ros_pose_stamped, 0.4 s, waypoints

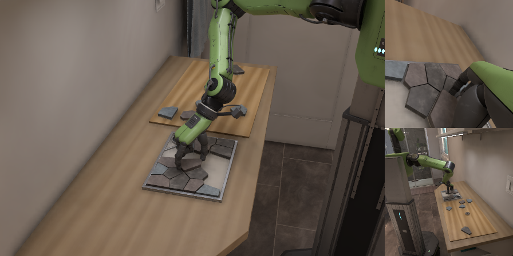R 323 -405 30, 2 1 -100, 95 -31 2, 44, tips 15 7 124, 15 86 126, 6 45 63, -10 43 56. Base. Camera 1055 196 732, -66 -54 -53, -63 77 1
pose: {position: {x: 0.3226, y: -0.4049, z: 0.0302}, orientation: {x: 0.808, y: 0.589, z: 0.011, w: 0.004}}
gripper: {position: 0.0440}
thumb: {thumb_x: 0.0152, thumb_y: 0.0065, thumb_z: 0.1244}
index: {index_x: 0.0151, index_y: 0.0864, index_z: 0.1255}
middle: {middle_x: 0.0065, middle_y: 0.0447, middle_z: 0.0629}
ring: {ring_x: -0.0103, ring_y: 0.0430, ring_z: 0.0557}
base: {forward: 0.0000, left: 0.0000, turn_left: 0.000}

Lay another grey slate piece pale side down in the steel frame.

pose: {position: {x: 0.3225, y: -0.4047, z: 0.0305}, orientation: {x: 0.808, y: 0.589, z: 0.012, w: 0.005}}
gripper: {position: 0.0509}
thumb: {thumb_x: 0.0150, thumb_y: 0.0011, thumb_z: 0.1244}
index: {index_x: 0.0149, index_y: 0.0920, index_z: 0.1255}
middle: {middle_x: 0.0065, middle_y: 0.0437, middle_z: 0.0659}
ring: {ring_x: -0.0103, ring_y: 0.0420, ring_z: 0.0587}
